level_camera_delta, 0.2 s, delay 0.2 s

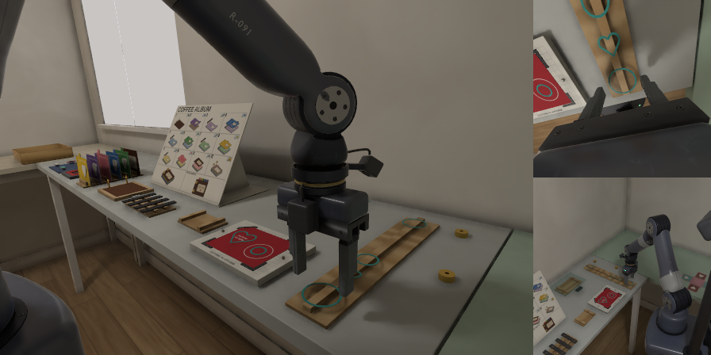R 59 238 378, 0 100 0, 69 0 -72, 66. Base. Camera 284, -2 25 97, 100 6 0

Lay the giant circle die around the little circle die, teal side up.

R502505498500500500500 B500500500
